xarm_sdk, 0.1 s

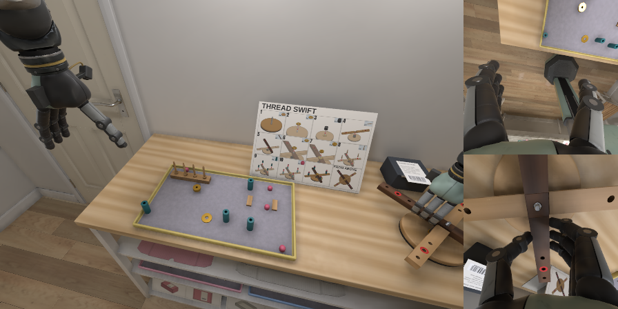R 578 -541 81, -2 1 -100, -62 78 2, 24, tips 0 -22 144, 23 20 146, 0 20 146, -23 20 146. L 470 366 355, 0 0 -100, 0 -100 0, 126, tips 0 76 145, 23 -74 147, 0 -74 147, -23 -74 147. Base. Camera 140 9 616, 77 9 -64, 11 -99 0
right.set_servo_cartesian([578.5, -540.8, 81.3, 178.6, -0.6, -141.4])
right.set_gripper_position(163)
right.move_thumb(0.0, -21.7, 144.0)
right.move_index(23.0, 20.2, 146.1)
right.move_middle(0.0, 20.1, 146.3)
right.move_ring(-23.0, 20.2, 145.9)
left.set_servo_cartesian([470.3, 365.6, 355.1, -180.0, 0.1, 0.0])
left.set_gripper_position(850)
left.move_thumb(0.0, 75.7, 144.9)
left.move_index(23.0, -74.1, 146.5)
left.move_middle(0.0, -74.1, 146.5)
left.move_ring(-23.0, -74.1, 146.5)
base.move(0.0, 0.0, 0.0)

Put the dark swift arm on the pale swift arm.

right.set_servo_cartesian([578.0, -540.7, 77.2, 178.6, -0.7, -141.4])
right.set_gripper_position(70)
right.move_thumb(0.0, -19.2, 143.0)
right.move_index(23.0, 18.7, 145.7)
right.move_middle(0.0, 18.6, 145.8)
right.move_ring(-23.0, 19.2, 145.4)
left.set_servo_cartesian([470.2, 365.6, 355.1, -180.0, 0.1, 0.0])
base.move(0.0, 0.1, 0.0)
